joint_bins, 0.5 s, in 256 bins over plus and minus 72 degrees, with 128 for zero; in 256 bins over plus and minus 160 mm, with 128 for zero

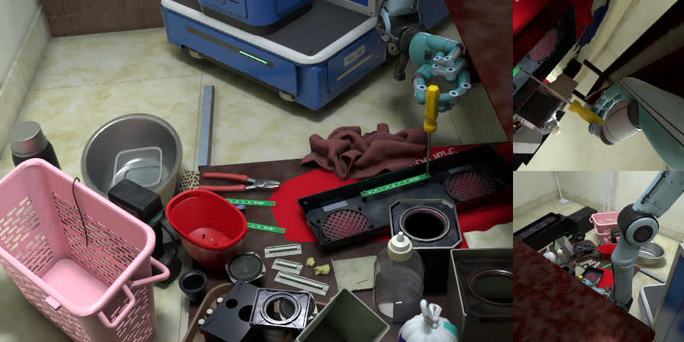R joints -96 79 57 47 37 -92 -90, 377 596 228, 93 37 1, -37 93 -4, 16, tips 18 39 147, 28 73 149, 8 73 149, -12 52 66, -26 49 61. Camera 1322 1164 1002, -50 -58 -65, -70 71 -10

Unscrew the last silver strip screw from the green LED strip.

149 127 134 132 71 118 126 4 128 128 128 128 128 128 128 128 128 128 128 128 128 128 128
